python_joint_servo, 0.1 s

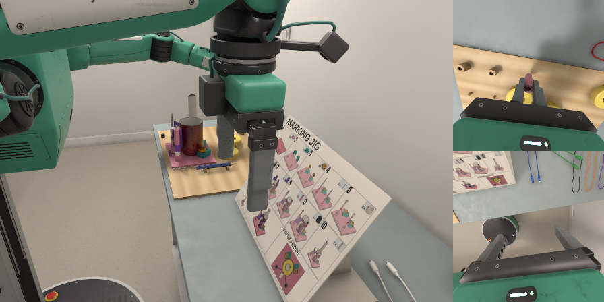R joints 11 112 2 105 115 -97 14, 425 -549 384, 0 0 -100, 0 -100 0, 110. L joints 89 29 -106 58 98 -75 27, 759 281 75, 0 1 -100, -1 -100 -1, 17. Torso joints 650. Base. Camera 313 -871 579, 26 86 -44, 96 -28 2
right.servo_j([0.195, 1.957, 0.028, 1.826, 2.000, -1.689, 0.248])
right.gripper.move(0.110)
left.servo_j([1.552, 0.512, -1.859, 1.011, 1.710, -1.310, 0.474])
left.gripper.move(0.017)
torso.move(0.650)
base.move(0.000, 0.000, 0.000)

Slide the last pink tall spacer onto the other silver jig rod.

right.servo_j([0.195, 1.957, 0.029, 1.827, 2.000, -1.688, 0.249])
left.servo_j([1.593, 0.551, -1.884, 1.090, 1.731, -1.309, 0.480])
left.gripper.move(0.009)
